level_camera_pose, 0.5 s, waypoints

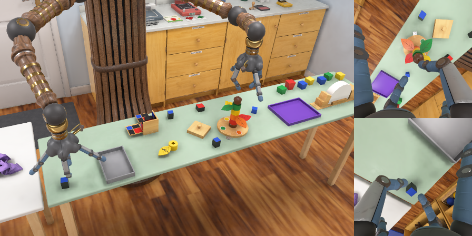R -414 997 929, 2 100 -1, 27 -1 -96, 46, tips 0 -33 179, 146 0 158, 0 33 179, -143 0 161. L 372 813 1340, 0 100 -1, -95 0 -31, 47, tips 0 33 179, 146 0 157, 0 -33 178, -146 0 157. Base. Camera 1080, 3 61 79, 100 -4 0
R397749482502600499527499404046t500500500i500500500m500500500r500500500 L593703585500600499405500469047t500500500i500500500m500500500r500500500 B500500500

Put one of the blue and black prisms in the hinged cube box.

R391750475501600500527500404046r496500497
